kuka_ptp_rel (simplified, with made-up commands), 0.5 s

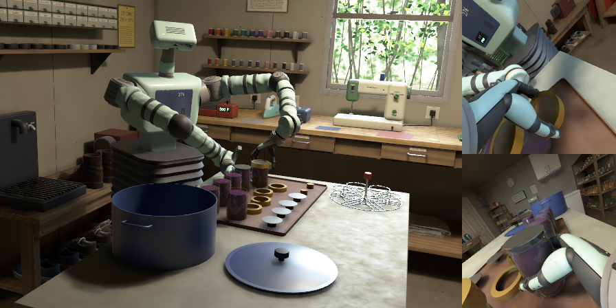R joints 86 -1 -107 77 79 -143 -92, 503 61 44, 91 23 -34, 24 -97 0, 58, tips 13 2 106, 20 71 105, 5 74 105. L joints 99 62 -112 89 -63 88 32, 434 230 79, 0 0 -100, 84 55 0, 67, tips 14 0 105, 20 -81 107, 5 -78 105. Torso joints 240. Base. Camera 1834 -1163 571, -74 64 -23, 65 76 5

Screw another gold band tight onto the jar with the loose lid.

R: PTP_REL {A1 0.13, A2 0.17, A3 0.09, A4 0.19, A5 0.04, A6 -0.01, A7 -0.03}
R: GRIP(42.4)
R: SET_thumb({thumb_x -1.2, thumb_y -0.4, thumb_z -0.1})
L: PTP_REL {A1 11.41, A2 -3.68, A3 0.55, A4 -7.28, A5 0.98, A6 14.84, A7 -3.15}
L: GRIP(51.8)
SET_torso({t1 -1.0})
